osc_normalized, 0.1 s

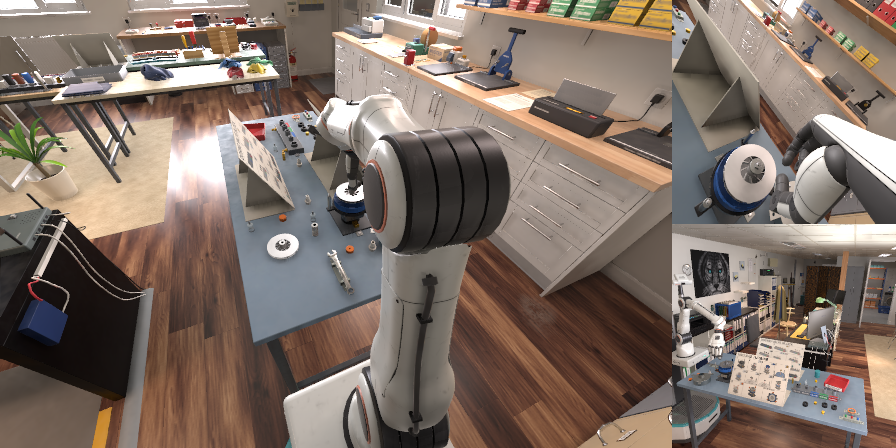R 622 -212 183, -1 -2 -100, 43 -90 1, 5, tips 24 47 155, 25 86 156, 9 61 105, -14 57 94, -31 56 85. Base. Head -22 45. Camera 17 125 689, 66 -27 -71, -37 -93 0

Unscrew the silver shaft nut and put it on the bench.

[0.039, 0.030, 0.009, -0.003, -0.001, 0.038, 0.92, 0.000, 0.000, 0.000, 0.000, 0.000, 0.000, 0.000, 0.000, 0.000, 0.000, 0.000, 0.000, 0.000, 0.000, 0.000, 0.000, 0.000, 0.000, 0.000, 0.000]
